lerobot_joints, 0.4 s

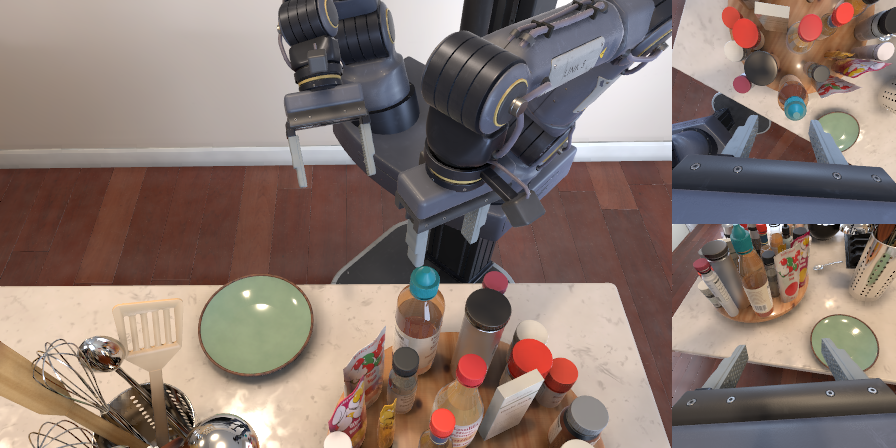R joints -38 15 1 110 7 21 -30, 418 92 230, 40 65 -65, 84 -53 -1, 90. L joints 4 17 10 61 -23 103 -107, 463 315 312, 0 0 -100, 95 -31 0, 62. Torso joints 527. Camera 820 530 850, -42 -47 -78, -72 70 -3
{"right_j1.pos": -37.9, "right_j2.pos": 14.6, "right_j3.pos": 0.7, "right_j4.pos": 110.3, "right_j5.pos": 7.2, "right_j6.pos": 21.5, "right_j7.pos": -29.5, "right_grip.pos": 82, "left_j1.pos": 3.9, "left_j2.pos": 16.7, "left_j3.pos": 10.2, "left_j4.pos": 61.4, "left_j5.pos": -23.4, "left_j6.pos": 103.1, "left_j7.pos": -107.3, "left_grip.pos": 56, "t1.pos": 526.8}

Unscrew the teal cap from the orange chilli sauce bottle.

{"right_j1.pos": -1.2, "right_j2.pos": 26.9, "right_j3.pos": 32.6, "right_j4.pos": 111.7, "right_j5.pos": 45.5, "right_j6.pos": 14.5, "right_j7.pos": -89.0, "right_grip.pos": 82, "left_j1.pos": 5.7, "left_j2.pos": 18.8, "left_j3.pos": 13.5, "left_j4.pos": 60.3, "left_j5.pos": -24.6, "left_j6.pos": 102.5, "left_j7.pos": -130.5, "left_grip.pos": 56, "t1.pos": 526.9}
